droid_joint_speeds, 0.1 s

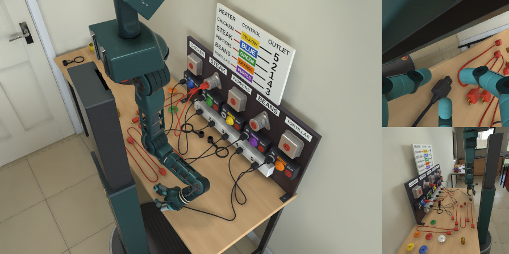R joints 71 -9 90 -38 -107 -145, 33 -92 64, -33 76 -57, 68 60 41, 40, tips 0 -29 153, 25 14 152, -24 14 152. Torso joints 805. Base. Camera -216 -804 1308, 33 59 -73, 88 -48 1

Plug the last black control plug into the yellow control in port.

[-0.34, -0.18, 0.01, 0.17, -0.07, 0.39, 0.73, 0.000, 0.000, 0.000, 0.000, 0.000, 0.000, 0.000, 0.000, 0.000, 0.000, 0.000, 0.000, 0.00]
